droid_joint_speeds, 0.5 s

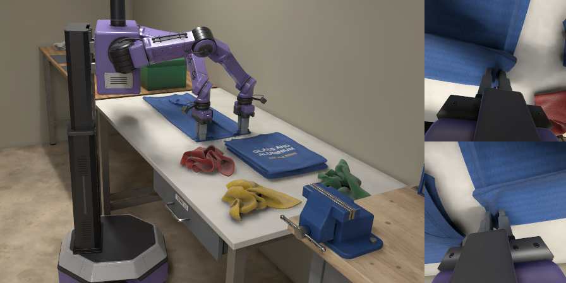R joints 106 1 31 68 -26 -57 -144, 578 -91 817, 0 0 -100, -29 96 0, 18. L joints 87 -12 68 77 -65 -81 130, 379 -154 817, 1 0 -100, 30 -95 0, 18. Torso joints 755. Base. Camera 32 -2005 1546, 19 91 -37, 98 -19 5

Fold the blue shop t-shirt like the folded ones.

[-0.01, -0.01, 0.01, -0.01, 0.01, -0.01, 0.01, 0.92, 0.02, 0.03, -0.01, 0.05, -0.01, 0.01, 0.02, 0.92, 0.000, 0.000, 0.000, 0.000]
